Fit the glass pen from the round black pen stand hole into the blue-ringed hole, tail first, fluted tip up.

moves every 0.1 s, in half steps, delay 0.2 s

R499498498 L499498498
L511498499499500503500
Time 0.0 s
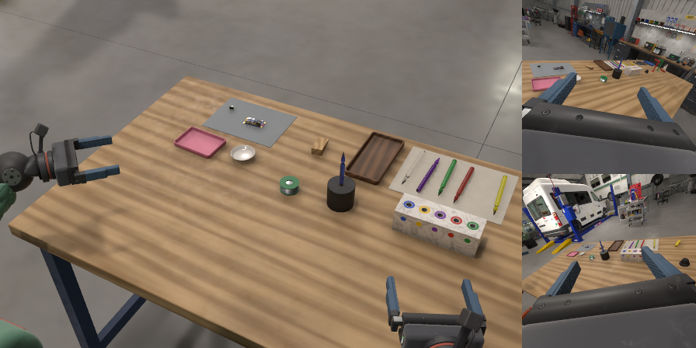C541 R562691406505507600600504495110e557790280 L411707516594507532533496406110e280769427

L531500501498500505500
L556502503498500510500
L579506505496500515500
L591508507492500521500
R500496496 L600508507493500528500
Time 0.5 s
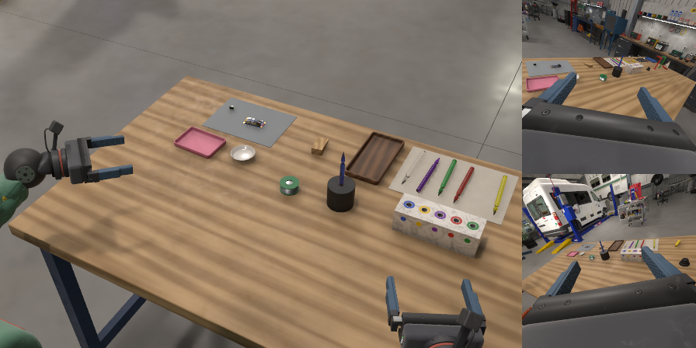C541 R561691406505507600600504495110e557790280 L423708517594515532533496406110e287767435

L604508505492500530500
L604510505489500534500
L602510506490500535500
L598508508490500535460
L597510506489500534460e617454567
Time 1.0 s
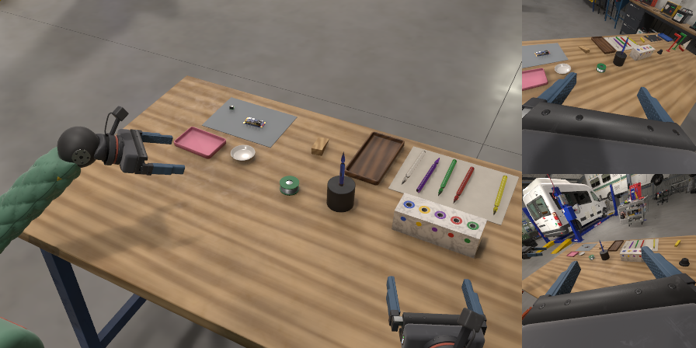C541 R562691406505507600600504495110e557790280 L454712519584546529533498406110e310756456

R497498497 L597510506489498534460
L597510506491498533460
L599506505492500530468
L598508508492500526500
L598508508493500523500
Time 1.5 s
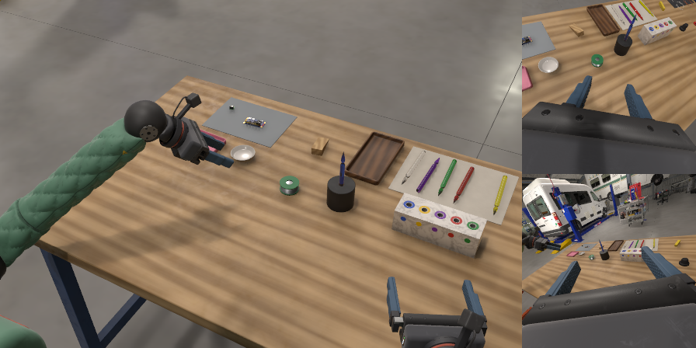C541 R562691406505507600600504495110e557790280 L479715521568569524534499406042e340742472

L598506508496500515500
L601504509499500507500
L601506509
L601508509e602490493
L597510510
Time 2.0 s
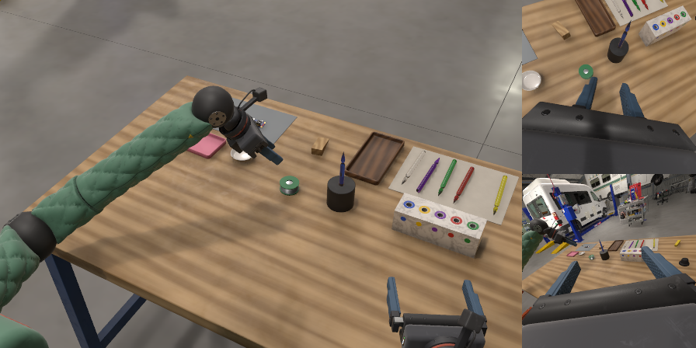C541 R562691406505507600600504495110e557790280 L508718524558579521534500406042e369732476

R497496499 L592512508
L572512509
L548512509
L525508506
L507502501
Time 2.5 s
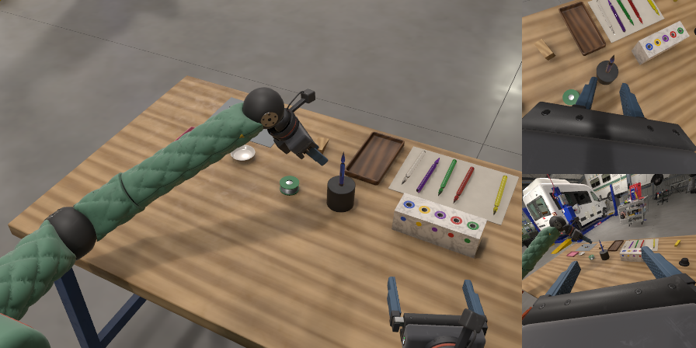C541 R562691406505507600600504495110e557790280 L531722526558579521534500406042e389728474

hold
hold
R497496499
hold
L497496499
L495494498
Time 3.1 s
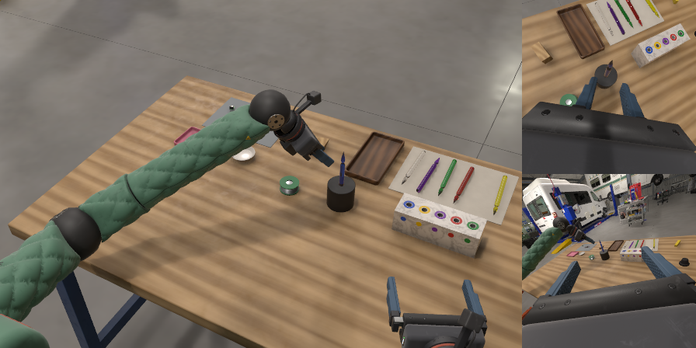C541 R562691406505507600600504495110e557790280 L532723527559578521534500406042e390728474

hold
L495494498
hold
hold
L508514503
L519532507
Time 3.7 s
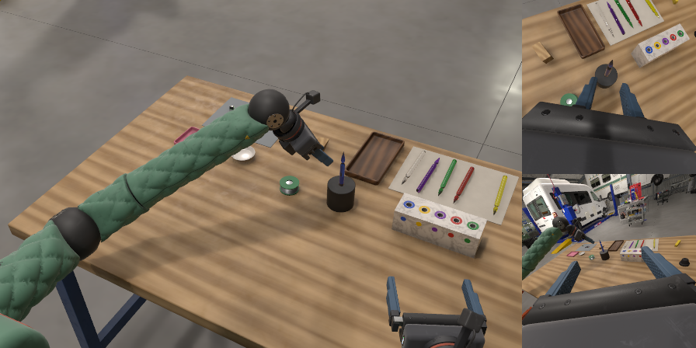C541 R562691406505507600600504495110e557790280 L532723527559578521534500406042e390728474

L531550510
L537558514
L541560517
L542556514e555514477
L533542509
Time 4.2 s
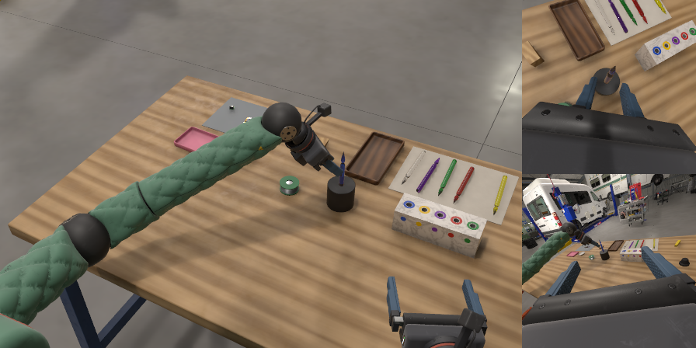C541 R562691406505507600600504495110e557790280 L541737530559578521534500406042e397731470

L522528505499500498467
L507510506
L501504502
L499498498
L499496498502498499496
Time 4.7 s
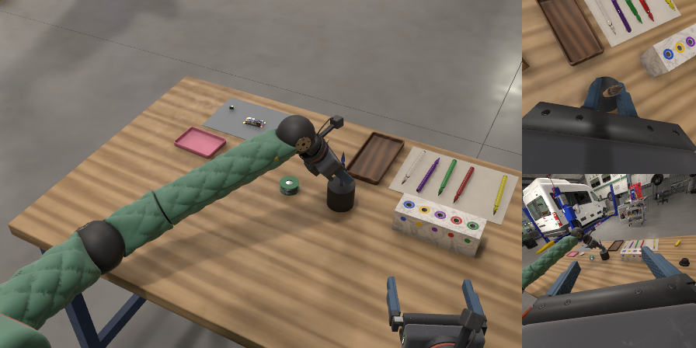C541 R562691406505507600600504495110e557790280 L546745532559578521534500406011e403733468

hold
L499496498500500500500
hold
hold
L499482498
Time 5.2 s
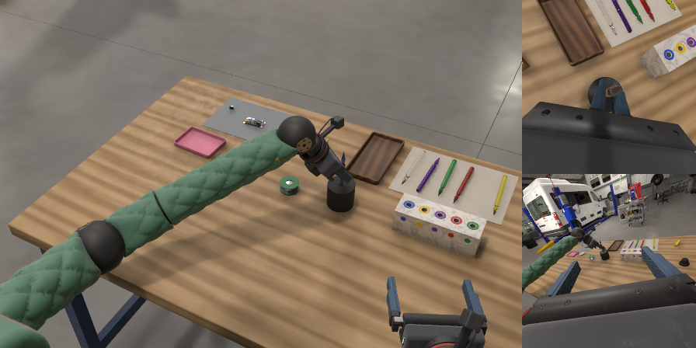C541 R562691406505507600600504495110e557790280 L546745532559578521534500406011e403733468

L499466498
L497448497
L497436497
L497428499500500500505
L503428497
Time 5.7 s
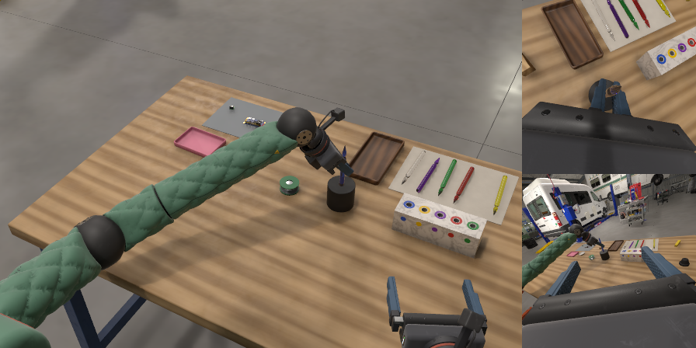C541 R562691406505507600600504495110e557790280 L546735532559578522534500406012e403728469

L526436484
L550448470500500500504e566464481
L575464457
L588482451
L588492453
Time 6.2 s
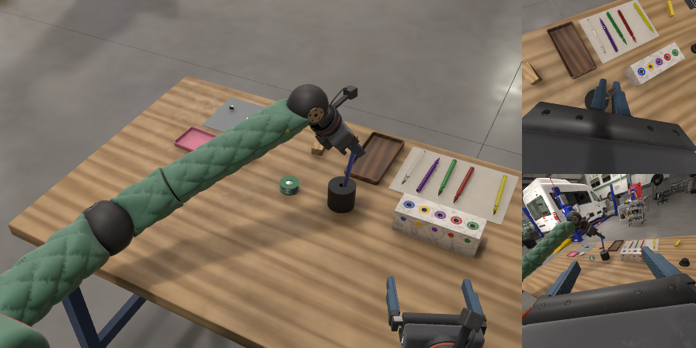C541 R562691406505507600600504495110e557790280 L557721527559578521534500406011e414718467

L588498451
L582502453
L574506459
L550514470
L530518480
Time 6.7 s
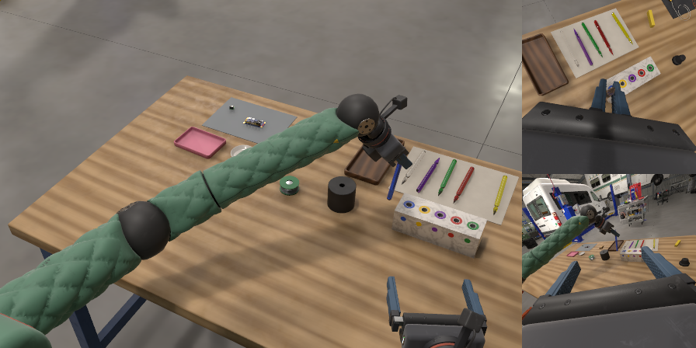C541 R562691406505507600600504495110e557790280 L581722515558578521534500406011e434710457

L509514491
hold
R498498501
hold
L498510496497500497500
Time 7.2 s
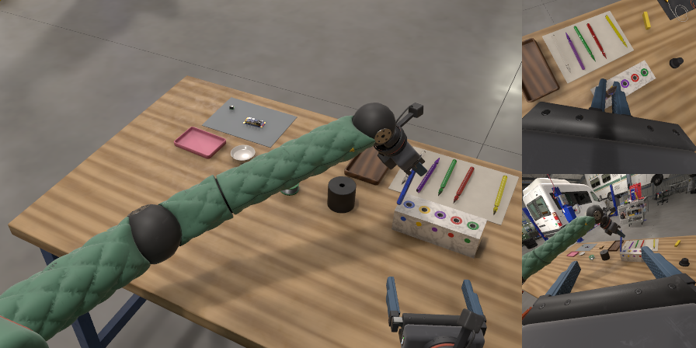C541 R562691406505507600600504495110e557790280 L585723512559578523534502406012e438710455

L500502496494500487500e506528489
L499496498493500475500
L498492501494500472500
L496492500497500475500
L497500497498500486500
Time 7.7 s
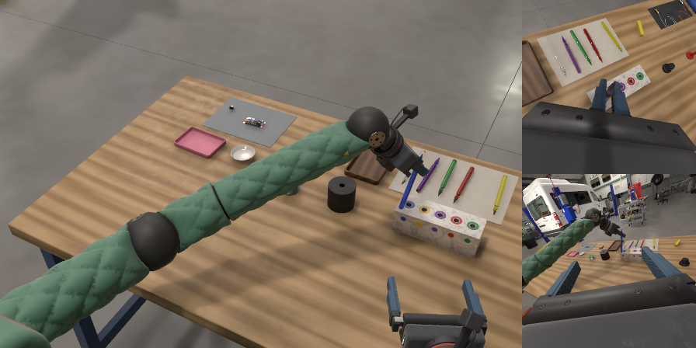C541 R562691406505507600600504495110e558790280 L586723512569570520533494406011e434718456

L497510497499500494500
L497520499
R499498498 L496532500
L496546502
L496552502
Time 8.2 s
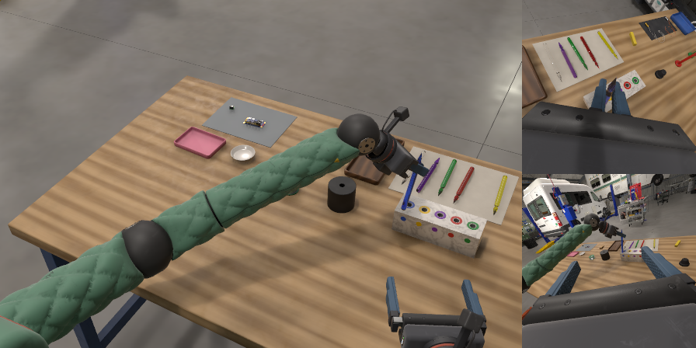C541 R562691406505507600600504495110e557790280 L586724512574564520533492406012e432722456

R498498501 L495556503
L494558501
L494544501499500503506
L494532501
L494514501499500498504
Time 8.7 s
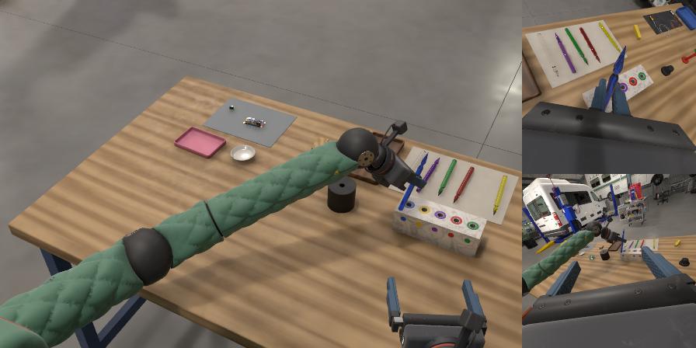C541 R562691406505507600600504495110e557790280 L586735512573565519533491406012e431727455

L493504499
L495498498502500499500
hold
hold
hold
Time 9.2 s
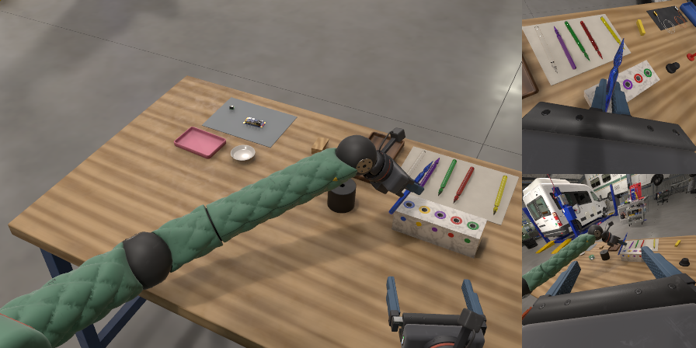C541 R562691406505507600600504495110e557790280 L586738512573565520533491406011e430729455

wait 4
L498496496
hold
hold
hold
L497496497500500500531
hold
hold
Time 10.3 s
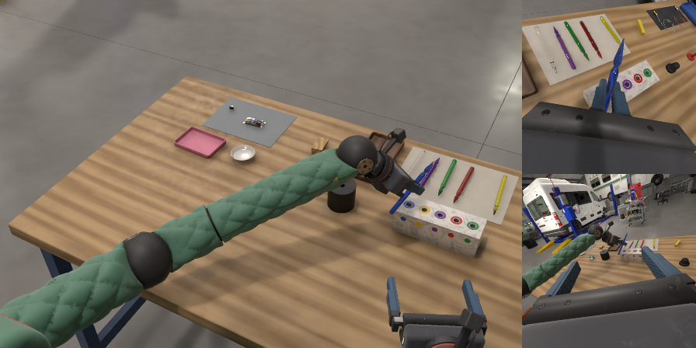C541 R562691406505507600600504495110e557790280 L586738512573565519533491406015e430729455

hold
L490490498
L480480494
L465468490
L451456485
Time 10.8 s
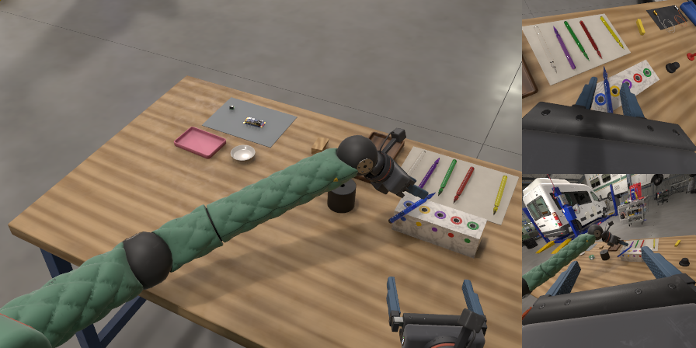C541 R562691406505507600600504495110e557790280 L585737512573565520533491406042e428729456

L441446486
L434438482
L434438480
L436442481e465504516
L449452484
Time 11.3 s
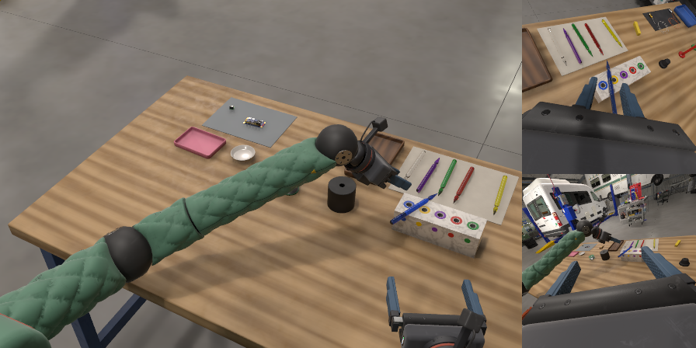C541 R562691406505507600600504495110e557790280 L569723508573565520533491406042e415731463

L462462489
L474476492
hold
hold
L497496499
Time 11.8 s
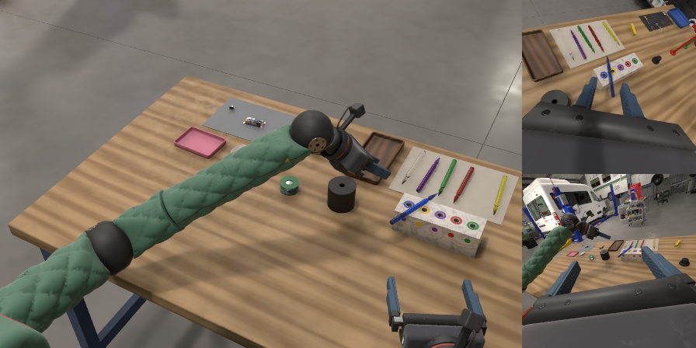C541 R562691406505507600600504495110e557790280 L560715505573565520533491406042e408732466

hold
R497492497 L497492499
R497486497e501490502 L497486497e509490496
R497476499e498480501 L497474497e509478496
R497464499e498468501 L497462499e509466496
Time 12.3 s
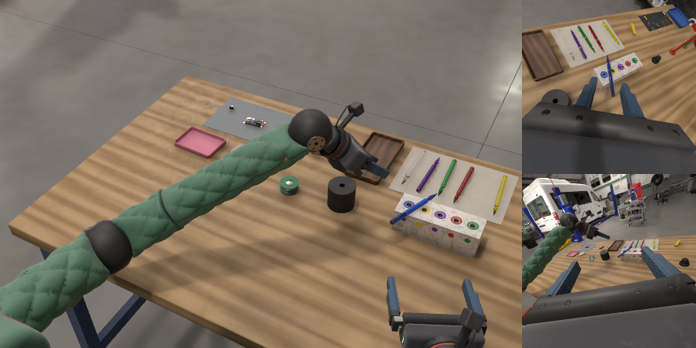C541 R562690406505507600600504495110e558789280 L560714505573565519533491406042e408731466

R497454497e502460504 L497454499e512458497
R497444497e510454507 L497446497e512452497
R497446499e508454507 L497446497e512452497
R497452499e502456504 L497450499e512454497
R497458497e497462499 L497458499e509460496
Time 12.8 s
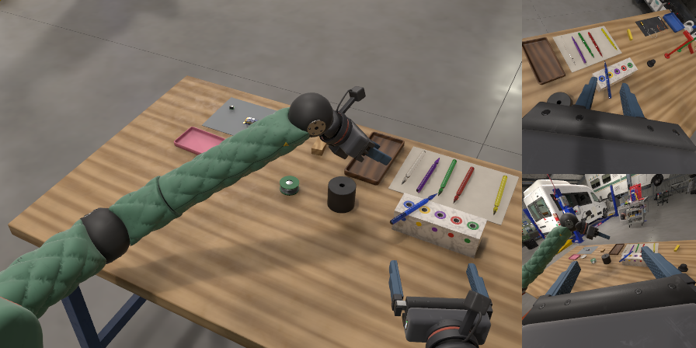C541 R562678406505507600600504495110e559777281 L560702505573565520533491406042e408719466

R497454499e500460500 L497456499e509458496
R497454499e499460503 L497454497e509458496
R497454499e499458503 L497452499e511456495
R497454497e498458501 L497454499e511456495
R497454497e498460501 L497456497e509456496
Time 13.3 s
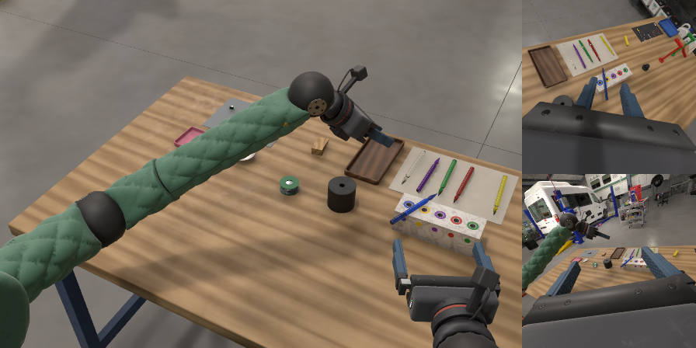C541 R562667406505507600600504495110e559766281 L560691505573565520533491406042e408708466

R497454497e498458501 L497454497e509456496
R497458497e498460501 L497456499e511458495
R497456499e502460504 L497454499e512458497
R497456499e502460504 L497456499e511458495
R497458499e498462501 L497458497e511460495
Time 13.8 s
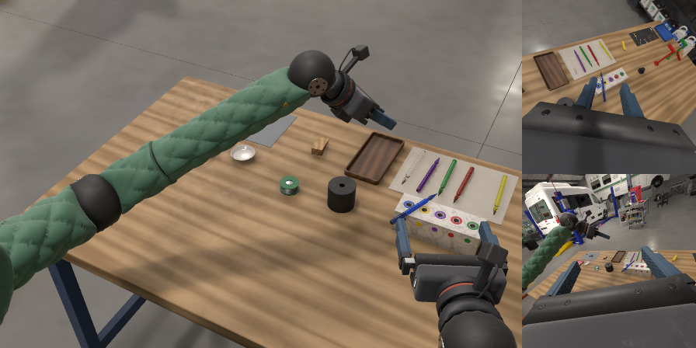C541 R562655406505507600600504495110e559755281 L560679505573565520533491406042e408696466

R497456497e498462501 L497458497e511460495
R495456498e498462501 L495456498e511458495
R495464498e493466499 L495462498e509462496
R497474499e489474496 L497472499e510470493
R497486499e493488499 L497486499e511484495
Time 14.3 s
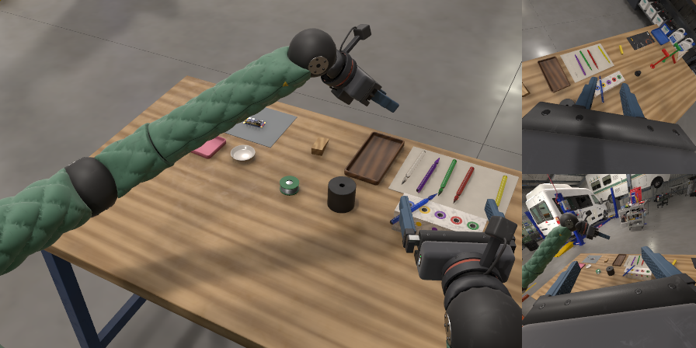C541 R562645406505507600600504495110e558744281 L560669505573565520533491406042e408686466

hold
hold
hold
hold
R499506512496502502500 L475498498
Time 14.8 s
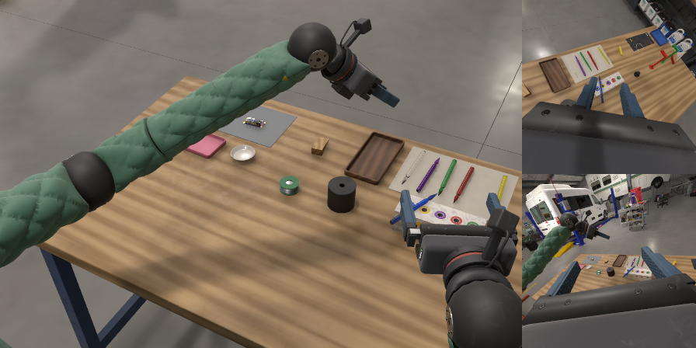C541 R562644407505507600600504495110e557742280 L560668505573565519533491406042e408684466

R503520530493504503500 L450504501502502499500
R505536553487504506500 L424510506
R507548567482506508500 L407516508504504498500
R511556576476510511500 L399522509505506497500
R512560578473512513500 L399530509504508498500
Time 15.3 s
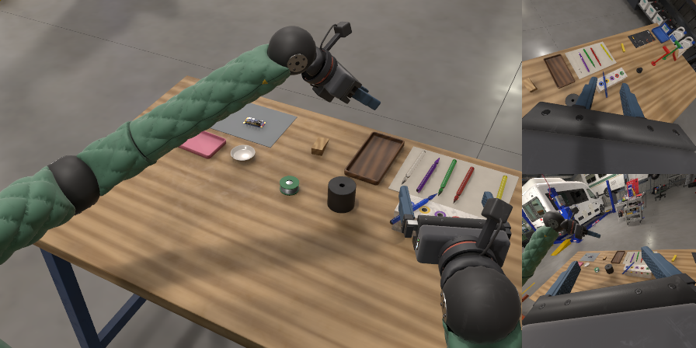C541 R564652417508517598599508491110e561741285 L546671507574564520532493405042e394690469

R513560576472512515500 L402538508504508500500e420546497
R512556569470512516500 L408548507506508499500
R512554565469512514500 L417562505506508499500
R511550561471512513500 L426572506504508498500
R508550560469512514500 L441580505504506498500
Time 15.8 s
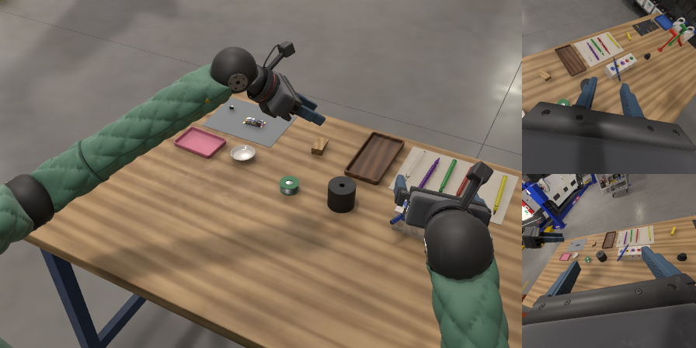C541 R568669438514543589596517477110e570733300 L521683509576563518525498403042e369703469

R508548560469512514500 L456578505504504498500
R509544558470512516500 L472562502503504501500
R507546554470512516460 L481544502
R506544552471512513460 L491518500
R505544553471512513460
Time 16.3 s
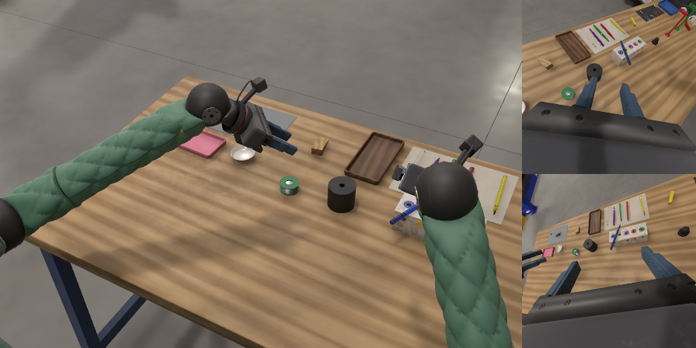C541 R571683455515568571589522460104e575726320 L510702511577562517521500402042e356712464

R505540553472512515460e487490592 L497496497
R504542556470512516500e497474585
R504542556469512514500e518448569
R506542552469512514500e526436561
R507544549472512515500e513448567
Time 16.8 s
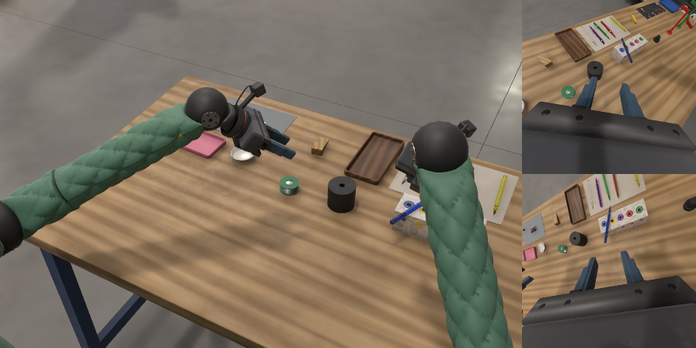C541 R573696470511587548581521445042e577719340 L510703511577562516521500402042e355713464

R506544552472512515500e507450572
R505544555472512515500e504444575
R508546556471512513500e493450580
R509550558471512513500e486452584
R509554562472512515500e475456593
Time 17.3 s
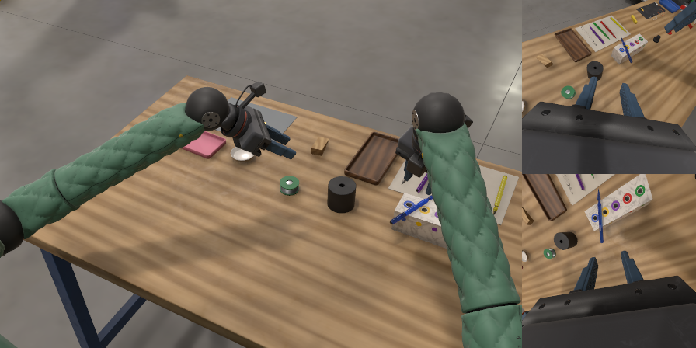C541 R576710486501598521571514431042e580704357 L510703511577562516521500402042e355713464

R511558563474512514500e468454598
R512564560475510514500e456462601
R518564553478510510500
R517564543482508508500
R514552525487506506500
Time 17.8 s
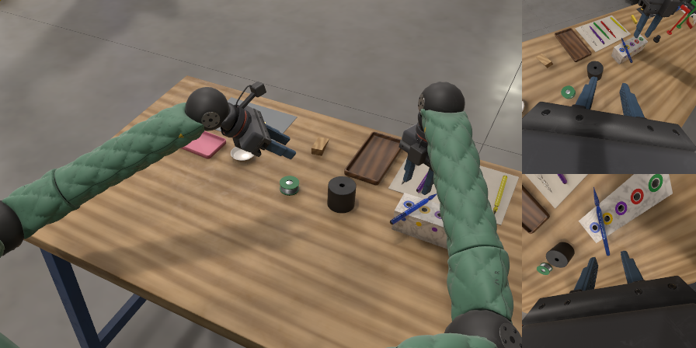C541 R581729504487599494561503421042e572693380 L510703511577562516521500402042e355713464

R509536511493504503500
R505518502
L498496496
hold
R496496500500500500500
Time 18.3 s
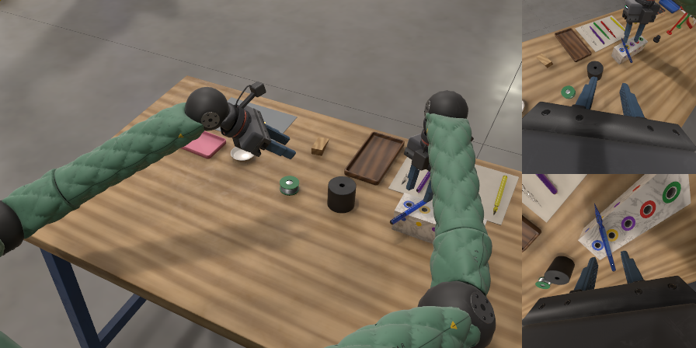C541 R584737506485598489559500419042e568692387 L510703511577562516521500402042e355713464

hold
L496496500
hold
R497496497
hold
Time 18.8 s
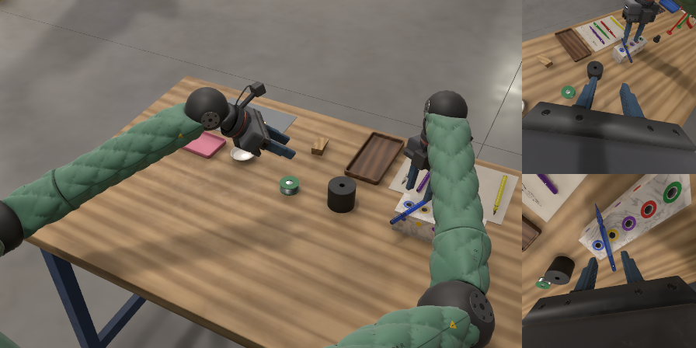C541 R584737506484598489559500419042e567692387 L510703511577562516521500402042e355713464

R494492496
hold
hold
L497498499
hold
R497498499
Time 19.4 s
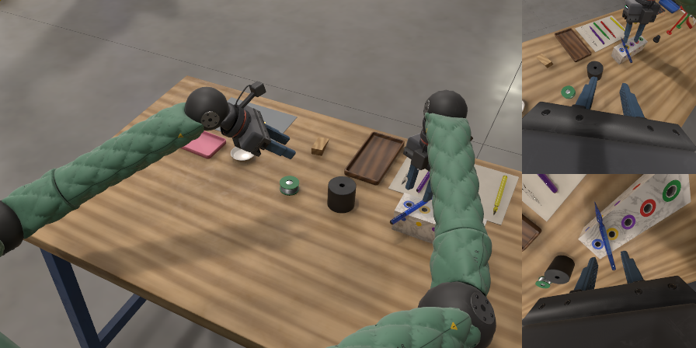C541 R583736506484598489559500419042e568692387 L510703511577562516521500402042e355713464

R500506500
R502518504
R504530505
R504538505
R501532502
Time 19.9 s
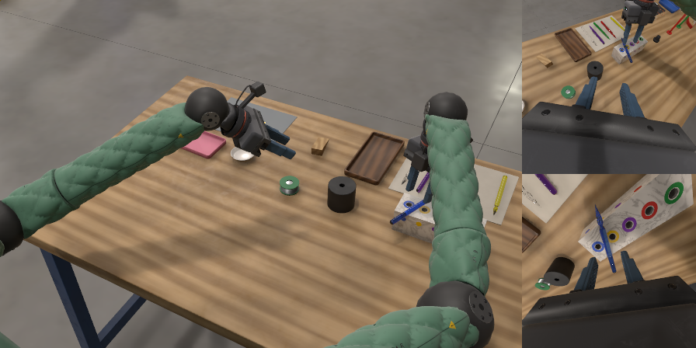C541 R584740507484598489559500419042e566693388 L510703511577562516521500402042e355713464

R497524499
R497516497
R497512497500500500466
R497504499
R497500499
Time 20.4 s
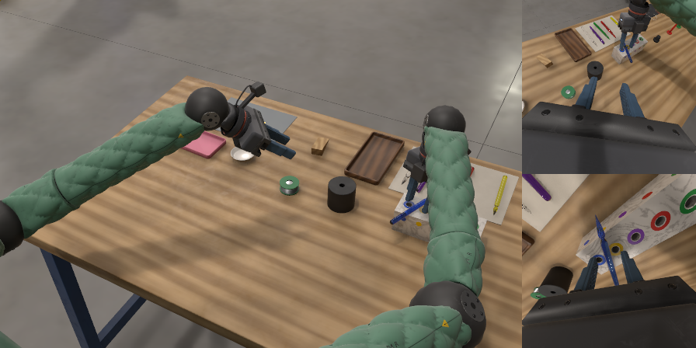C541 R585748508484598489559500419042e565695389 L510703511577562516521500402042e355713464

hold
hold
L498496496
R497496497500500500496
R497496497500500500504
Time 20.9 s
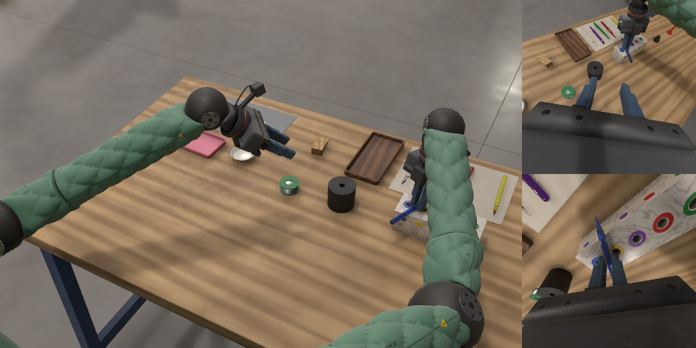C541 R585749508484598488559500419011e564695389 L510703511577562516521500402042e355713464

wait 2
R497480497
R497464497502498499500
R499456498505486496500
R501460497507474492500
R500464500510470489500
